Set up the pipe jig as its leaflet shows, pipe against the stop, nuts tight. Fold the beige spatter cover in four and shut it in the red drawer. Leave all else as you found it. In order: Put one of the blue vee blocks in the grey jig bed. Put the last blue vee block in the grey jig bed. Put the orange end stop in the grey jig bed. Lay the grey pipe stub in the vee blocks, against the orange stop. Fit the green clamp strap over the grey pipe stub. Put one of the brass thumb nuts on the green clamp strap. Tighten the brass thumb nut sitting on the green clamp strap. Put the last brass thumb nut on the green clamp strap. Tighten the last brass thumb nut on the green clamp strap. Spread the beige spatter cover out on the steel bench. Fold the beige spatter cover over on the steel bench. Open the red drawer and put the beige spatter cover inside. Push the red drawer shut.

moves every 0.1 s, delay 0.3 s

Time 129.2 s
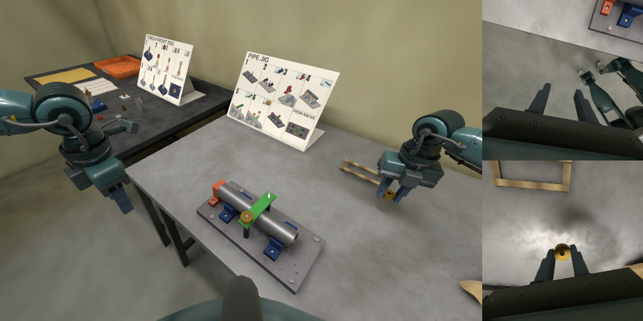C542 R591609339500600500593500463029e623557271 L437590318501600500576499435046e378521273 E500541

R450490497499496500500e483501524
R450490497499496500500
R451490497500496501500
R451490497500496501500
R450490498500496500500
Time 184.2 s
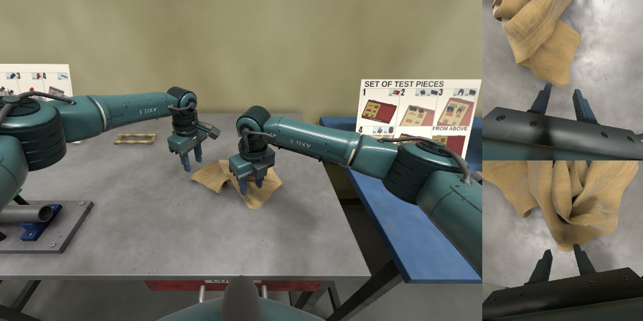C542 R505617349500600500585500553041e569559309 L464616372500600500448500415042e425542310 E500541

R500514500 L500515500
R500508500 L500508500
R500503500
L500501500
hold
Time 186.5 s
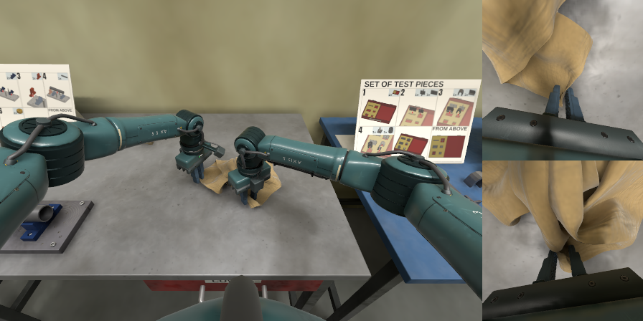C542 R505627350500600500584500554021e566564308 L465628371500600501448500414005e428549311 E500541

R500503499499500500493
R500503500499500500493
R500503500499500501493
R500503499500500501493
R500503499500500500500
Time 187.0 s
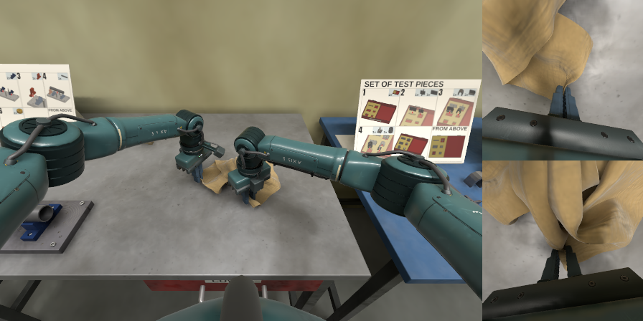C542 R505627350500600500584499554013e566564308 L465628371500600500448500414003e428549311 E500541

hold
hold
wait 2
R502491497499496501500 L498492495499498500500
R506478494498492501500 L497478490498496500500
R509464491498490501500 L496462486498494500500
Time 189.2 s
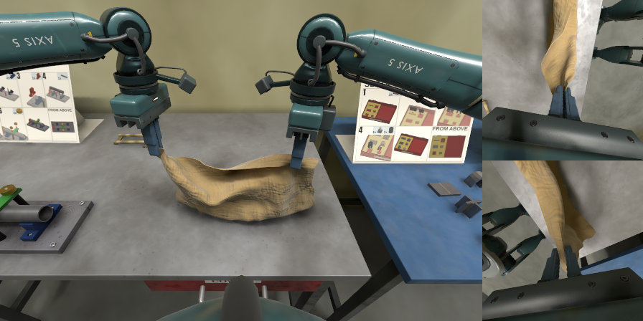C542 R529566326498599487527513595013e597526299 L454566332500599488485488402003e396512290 E500541

R518467482498488501500e511472479 L492467472498494500500
R514474487498491501500e508477482 L495475479498495500500
R508486493e503486490 L497486489
hold
hold
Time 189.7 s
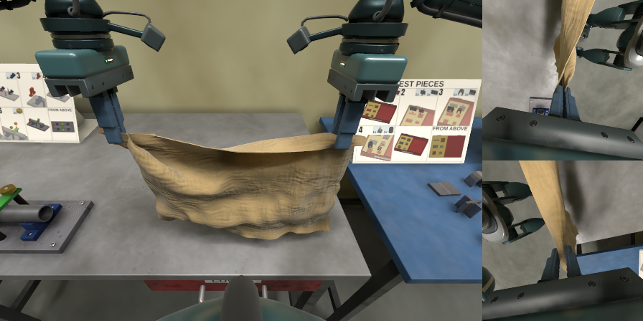C542 R540547315499599483503517598013e604510288 L450547316501599484498484401003e390506281 E500541

hold
L500501500
hold
hold
hold
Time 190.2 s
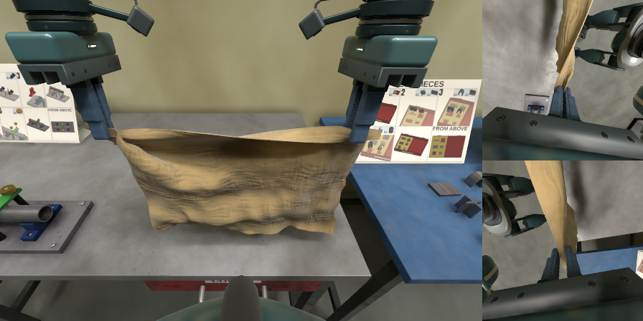C542 R541544314499598482500518598013e604509287 L450545314501598482499482402003e389506280 E500541

hold
hold
R500503488498500499500 L500504488498500501500
R500507474496500498500 L500507473495499502500
R500509460493500497500 L500509460493499503500
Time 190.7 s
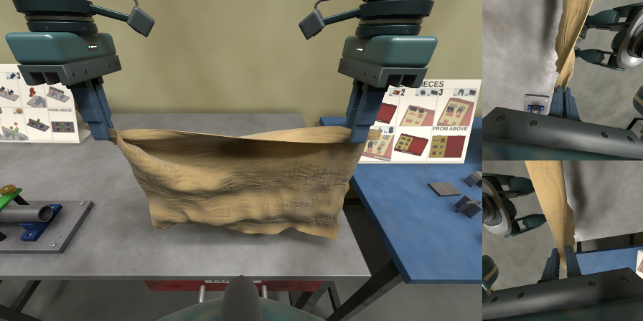C542 R541544314499598482500518598013e604509287 L450545314501598482499482402003e389506280 E500541

R500512452491500497500e508501492 L500513453491500503500e491502490
R500518451490501497500 L500520451490500504500
R500524455490501497500 L500526455489500504500
R500534464491500496500 L500536466491500504500
R499542475494500496500 L500545477494499503500
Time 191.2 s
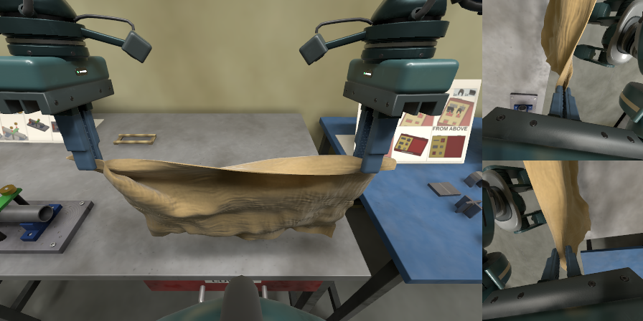C542 R541549296504596471501529596013e608510284 L450550296497596472501472404003e385507276 E500541

R499547486496501497500e500516508 L500550488496499503500e500514509
R500550493497501498500e498518510 L500551495497500503500e503514513
R501551497498500498500e496521512 L500551498498500503500e505517516
R500550498498500498500e495522513 L500552499498500502500e506520516
R500550499498500498500e494523512 L500552499499500502500e507521516
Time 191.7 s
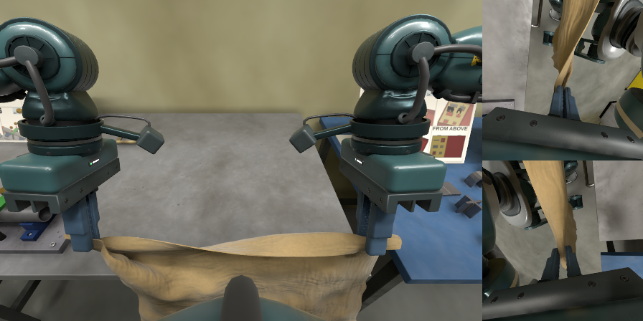C542 R541570282509591460505540592013e609518288 L450571282490591460504460408003e384515280 E500541

R500550499e494524511 L500552500e507522515
R501550500e494524510 L500551501500500500500e507522513
R501549501501500500500 L500550503
R500547508502500500500 L499546512503500500500
R500542517504499500500 L499540525507501500500
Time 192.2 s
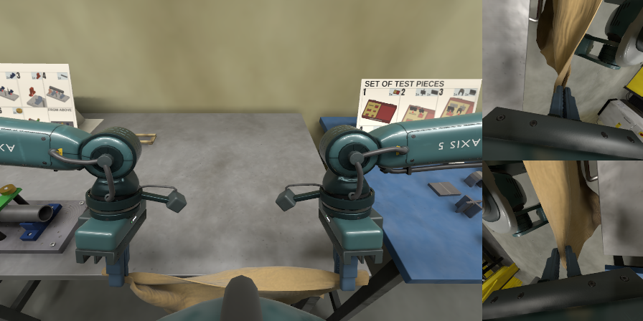C542 R541597281512589457506543590013e606531294 L450599281487590457505458410003e388526289 E500541

R501530532510498500500 L499527540511502500500
R501518545515498500500 L499514550513502501500e511499509
R501509550515498500500 L500506552513501501500e510495508
R501506550513498499500 L500503550512501500500e510496507
R501503547510499499500 L499502546509501500500
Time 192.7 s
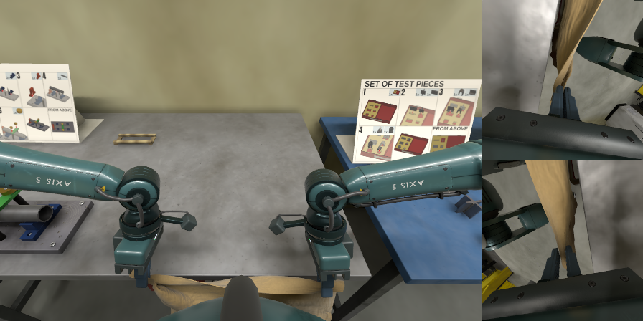C542 R541618291512593466505534594013e602539297 L450620294487594467504468405003e393533294 E500541

R501502543507499500500 L499501543507501500500
R501501540505499500500e491497506 L499501541505501500500
R501501540505499500500e489498507 L499502540505501501500
R501502540505500500500e488499507 L499502540505500501500
R501502540505500500500 L500502540505500500500
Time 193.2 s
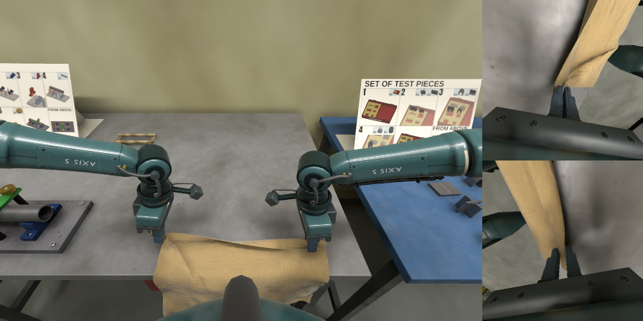C542 R541622315513598483502517599013e598538300 L450622319487598484502484401003e398533298 E500541

R501501540506499499500 L499500540505500500500
R501500540506499499500 L499500540506501500500
R501501540505499500500 L499501540506501500500
R501501541505499500500 L499501541505500501500
R501501540505500500500 L499501541505500501500
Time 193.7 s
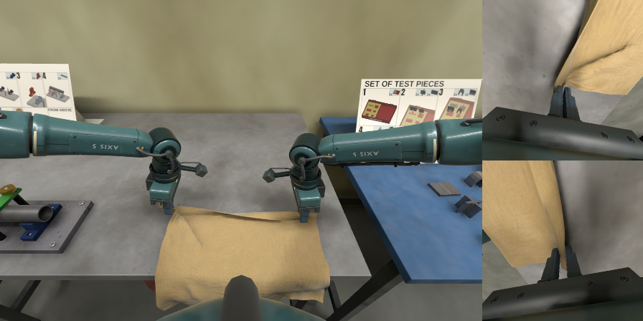C542 R541623336514599492501508600013e591540304 L450623340487599492501492400003e405536303 E500541

R501500540505500499500 L499502540505501501500
R501501540505499499500 L499501540505501500500
R501501539505499500500 L499501539505500500500
R501500534505500500500 L499500533505500500500
R501500526504500500500 L499500526
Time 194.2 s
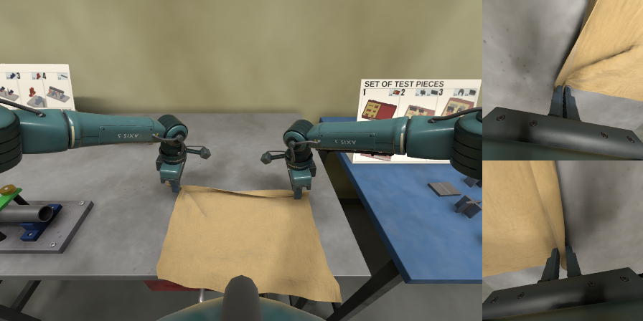C542 R541625357514599500500500600013e581543308 L450625361486599501499501400003e415541307 E500541

R501499515 L499499515502500501500
hold
L499499501501500500500
hold
hold
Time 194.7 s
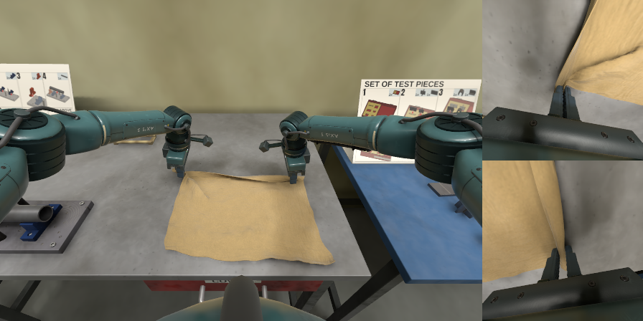C542 R541625370513599506499494600013e575546309 L450626374486599506499506400003e423545310 E500541

R501499501500500500537 L499499500500499500540
L498499500500499500540
L499499500500500500540
L501499500500500500536
hold
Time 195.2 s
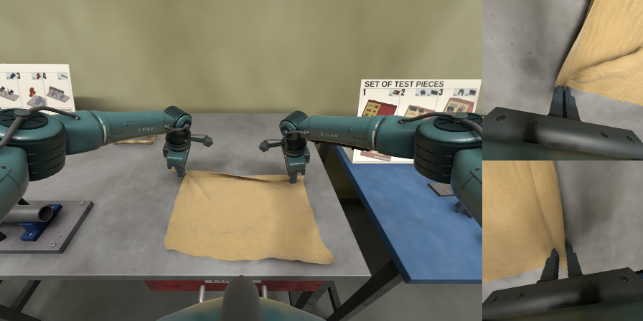C542 R541625370514599506499494600024e575546310 L450625375487599507499507400009e422545309 E500541

R500499500
hold
hold
R500499500 L500499500
R500489508499501503500 L500489502498500497500
